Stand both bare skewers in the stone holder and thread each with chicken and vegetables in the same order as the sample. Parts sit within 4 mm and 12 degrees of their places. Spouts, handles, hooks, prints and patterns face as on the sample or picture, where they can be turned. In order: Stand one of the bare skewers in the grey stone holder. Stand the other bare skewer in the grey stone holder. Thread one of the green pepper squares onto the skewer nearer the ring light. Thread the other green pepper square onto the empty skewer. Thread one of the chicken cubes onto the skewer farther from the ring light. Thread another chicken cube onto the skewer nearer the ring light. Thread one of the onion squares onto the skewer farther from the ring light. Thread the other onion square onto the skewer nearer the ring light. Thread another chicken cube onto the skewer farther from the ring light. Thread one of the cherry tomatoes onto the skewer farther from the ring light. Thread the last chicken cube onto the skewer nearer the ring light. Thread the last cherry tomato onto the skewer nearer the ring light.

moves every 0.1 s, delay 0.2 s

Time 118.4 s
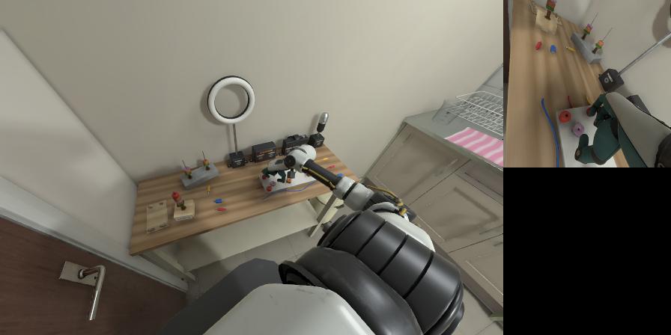C547 R526662380499600499410500544023t517521606i517573608m506544574r490540566l479539560e586601302 E464547

hold
hold
R498499499
R498499500
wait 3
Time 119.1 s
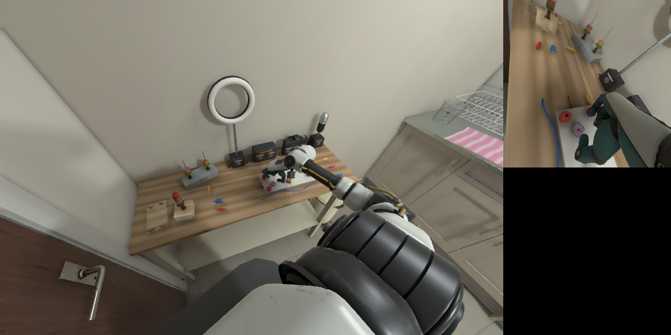C547 R526663380499600499410500544023t517521606i517573608m506544574r490540566l479539560e585601302 E464547

R499501499
R499504499500499500500
R500508499
R500512499500499500500
R500514499500499500500
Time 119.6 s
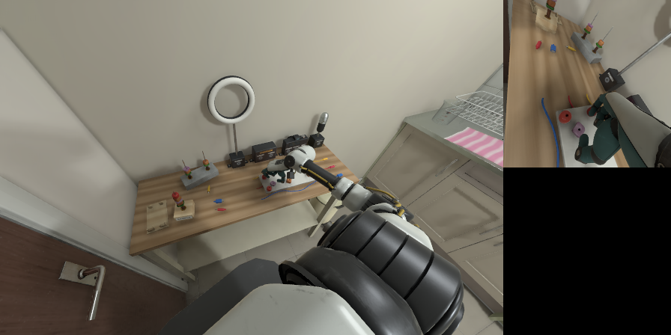C547 R526663380499600499410500543023t517521606i517573608m506544574r490540566l479539560e584602302 E464547

R500514500t500505500i500495500
R499511500
R499507499i500495500
Rt500502500i500495500
